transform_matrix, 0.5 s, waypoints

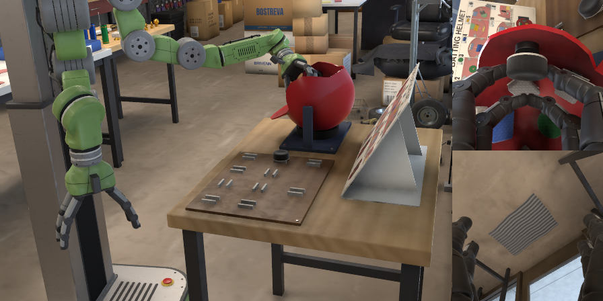R 261 -549 95, 0 0 -100, 78 63 0, 126, tips 18 -74 147, 18 74 147, -18 74 147, -18 -74 147. L 643 240 171, 48 -75 -46, -59 12 -80, 38, tips 19 26 146, 18 -28 147, -18 -5 140, -18 5 140. Base. Camera 730 -1446 629, -20 91 -36, 98 19 -6
right matrix: -0.628 0.778 0.000 0.261 0.778 0.628 0.002 -0.549 0.001 0.001 -1.000 0.095; gripper: 0.126; thumb: 0.018 -0.074 0.147; index: 0.018 0.074 0.147; middle: -0.018 0.074 0.147; ring: -0.018 -0.074 0.147
left matrix: -0.652 -0.590 0.476 0.643 -0.653 0.119 -0.748 0.240 0.385 -0.799 -0.463 0.171; gripper: 0.038; thumb: 0.019 0.026 0.146; index: 0.018 -0.028 0.147; middle: -0.018 -0.005 0.140; ring: -0.018 0.005 0.140
base: 0.000 0.000 0.000

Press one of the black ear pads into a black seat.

right matrix: -0.629 0.778 0.000 0.260 0.778 0.629 -0.003 -0.550 -0.002 -0.001 -1.000 0.095
left matrix: -0.652 -0.590 0.477 0.642 -0.654 0.118 -0.748 0.236 0.385 -0.799 -0.462 0.171; gripper: 0.024; thumb: 0.019 -0.008 0.131; index: 0.018 0.021 0.121; middle: -0.018 0.017 0.126; ring: -0.018 -0.016 0.126
